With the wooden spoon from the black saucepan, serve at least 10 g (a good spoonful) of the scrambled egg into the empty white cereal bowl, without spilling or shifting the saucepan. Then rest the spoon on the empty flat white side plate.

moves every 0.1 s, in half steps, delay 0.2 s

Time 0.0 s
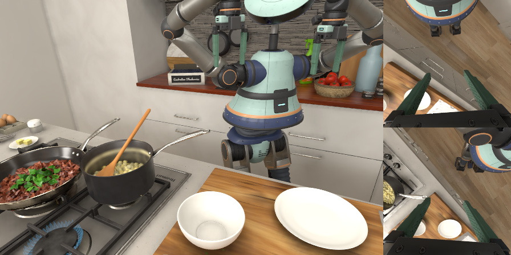C524 R529539444500600500596500529080e481509488 L609548449500600500596500529080e666521478

hold
R493504498500502500500
R482508496499504503495
R462516490498510505500
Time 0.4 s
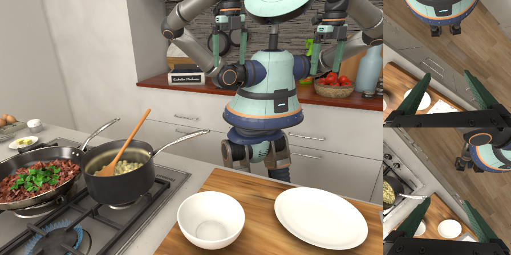C524 R528539444500600500596500528080e481509488 L609548449500600500596500529080e666521478

R441524485498516507497e477524508
R425530482499520509500e477520523
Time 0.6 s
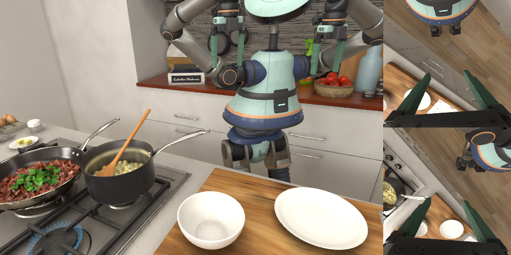C524 R525540443498600499597502525075e479511488 L609548449500600500596500529080e666521478

R416536480498522511500e484510538
R411538477496522512500e491500546
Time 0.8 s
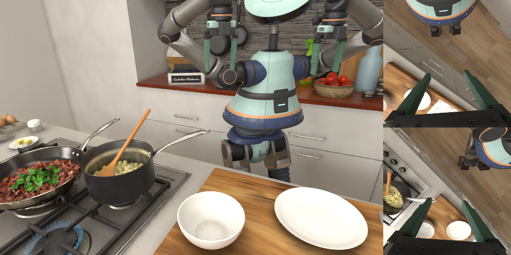C524 R517544441495600499598505518074e477513491 L609548448500600500596500529080e666521478

R407538479496524512495e492504537
R407536479496524512500e487512524
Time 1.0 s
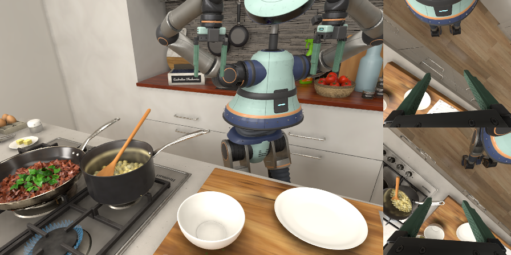C524 R507548439491600499599509509074e475514495 L609548449500600500596500529080e666521478

R404538477496524512500e495506521
R406538477497524514500e495504517
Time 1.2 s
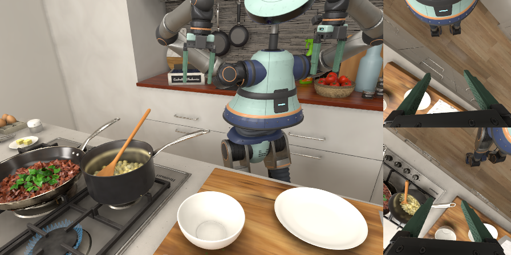C524 R497553437487599499599513500069e474515498 L609548449500600500596500529080e666521478

R405538479497526514496e491512505
R407538479496526512500e489516500
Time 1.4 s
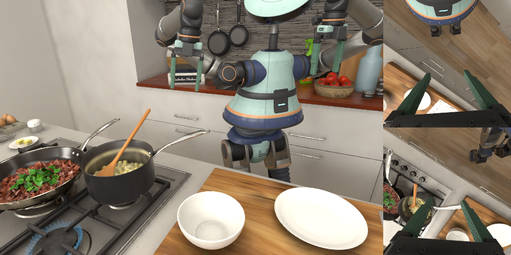C524 R484558434481598499598519489065e473516500 L609548449500600500596500529080e666521478

R406538477496524512500
R413534478498522511500
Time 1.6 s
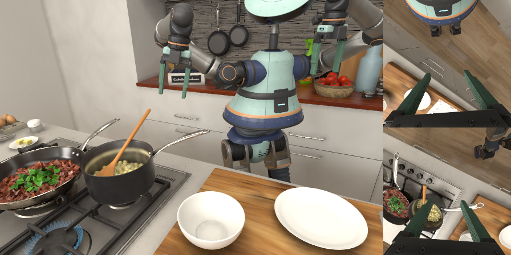C524 R476561432478598500596521481065e472518500 L609548449500600500596500529080e666521478

R423530481498520511500
R440524486497516510500
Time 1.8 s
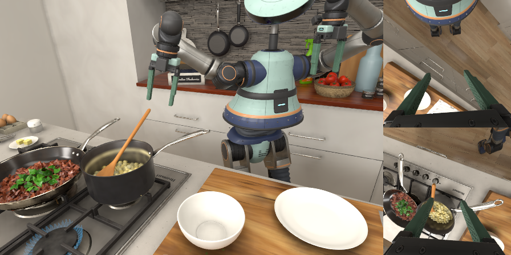C524 R467565430474597501593525473065e471520499 L609548449500600500596500529080e666521478

R458516490498510507500
R477508496499506504500
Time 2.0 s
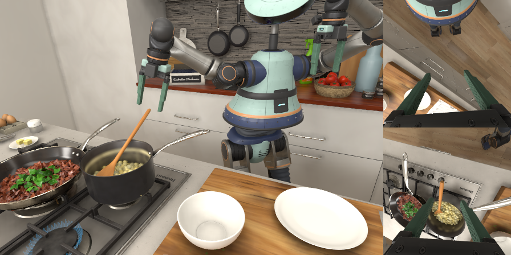C524 R460568429471596502590528467065e470521498 L609548449500600500596500529080e666521478

R492504496499502503500
R499500498
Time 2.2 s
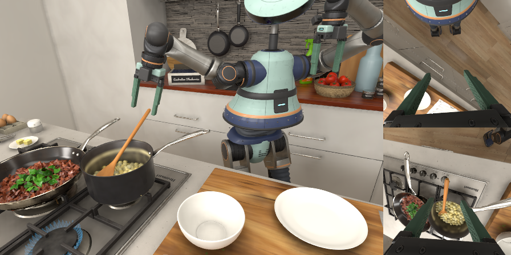C524 R457569428470595503589529465065e470521497 L609548449500600500596500529080e666521478

hold
R500500500500500500485
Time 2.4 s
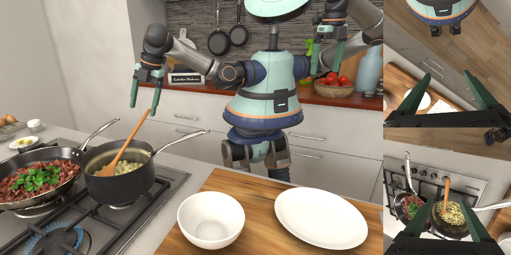C524 R457569428469595503589529465065e470521497 L609548449500600500596500529080e666521478

R498506501
R494516500500500500475
R487532500498500501500
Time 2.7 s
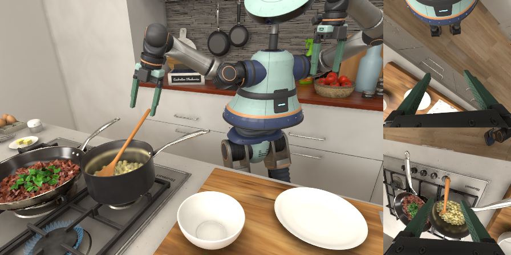C524 R457569428470595503589529465056e470521497 L609548449500600500596500529080e666521478

R481546501498500501484
R479554501
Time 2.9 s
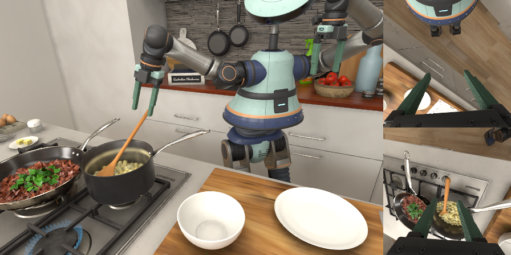C524 R455573428469595502589530465035e469523498 L609548449500600500596500529080e666521478

R478558499498498501500
R483548500
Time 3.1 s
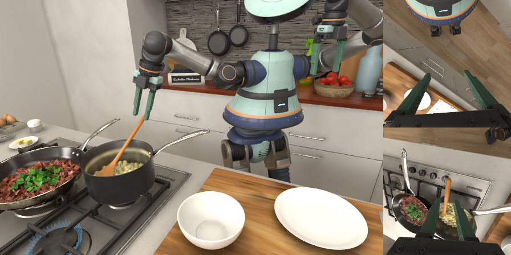C524 R453577428469595502589529465026e468525498 L609548449500600500596500529080e666521478

R487534500
R494520500
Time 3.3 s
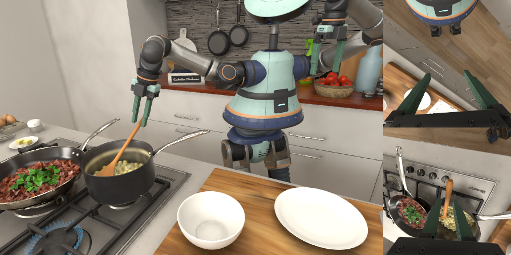C524 R451584428469595501589529465026e467527499 L609548449500600500596500529080e666521478

hold
hold
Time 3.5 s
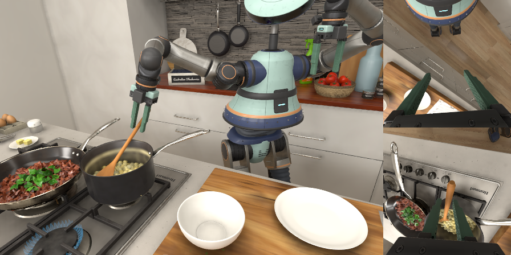C524 R450587428469595501589529465026e467527499 L609548449500600500596500529080e666521478

R500498500498500501474
hold
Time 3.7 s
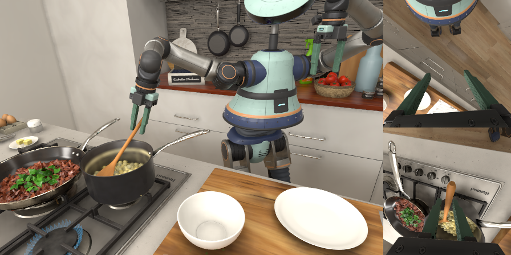C524 R450587428469595501589529465026e467527499 L609548449500600500596500529080e666521478

hold
hold
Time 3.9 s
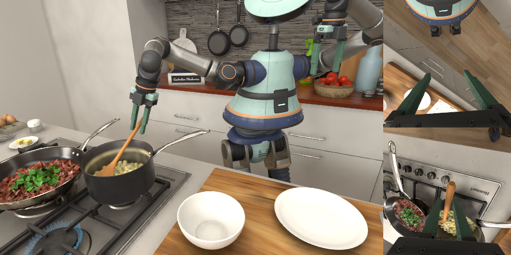C524 R450587428469595500589529465021e467527500 L609548449500600500596500529080e666521478

hold
hold
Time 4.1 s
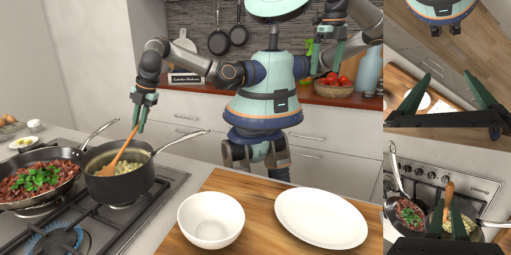C524 R450587428469595500589529465013e467527500 L609548449500600500596500529080e666521478

hold
hold
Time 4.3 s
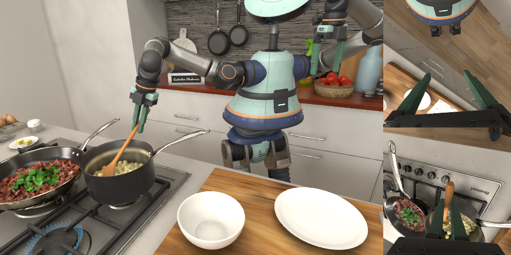C524 R450587428469595500589529465012e467527500 L609548449500600500596500529080e666521478

hold
hold
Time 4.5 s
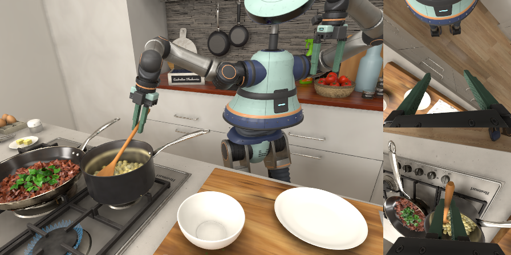C524 R450587428469595500589529465012e467527500 L609548449500600500596500529080e666521478

hold
hold
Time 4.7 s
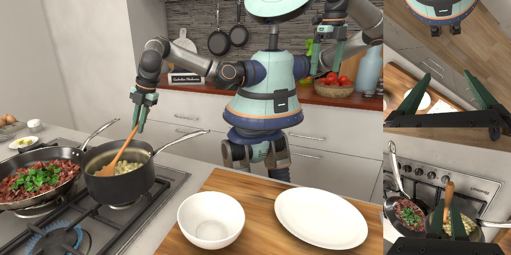C524 R450587428469595500589529465012e467527500 L609548449500600500596500529080e666521478

hold
hold
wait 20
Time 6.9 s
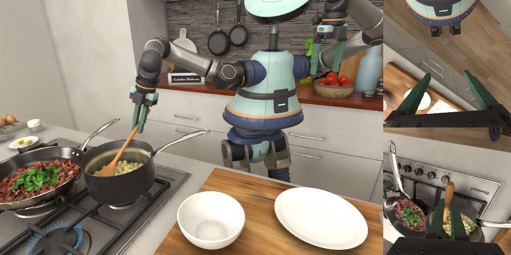C524 R450587428469595500589529465012e467527500 L609548449500600500596500529080e666521478

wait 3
R505494507
R507484514
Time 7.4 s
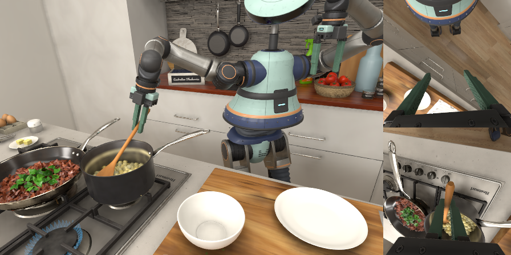C524 R450587428469595500589529465012e467527500 L609548449500600500596500529080e666521478

R515472524
R522462532501500497500
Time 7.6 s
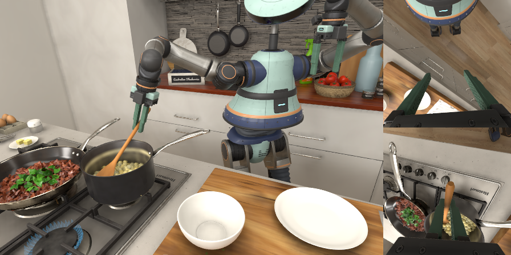C524 R451586430469595500589529465012e467526501 L609548448500600500596500529080e666521478

R523456534504500492500
R522452530506500483500
